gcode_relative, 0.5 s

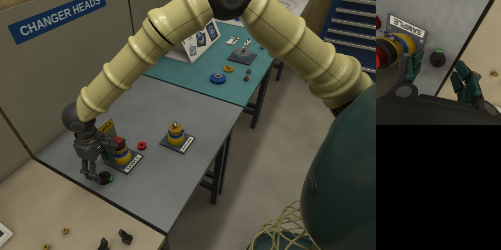R 844 -26 72, -1 0 -100, 24 97 0, 73. Camera 481 426 755, 11 -71 -70, -99 -15 0

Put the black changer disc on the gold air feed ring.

G91 G1 X-0.1 Y-0.3 Z-18.5 A0.0 B-0.1 C0.6 S73.3
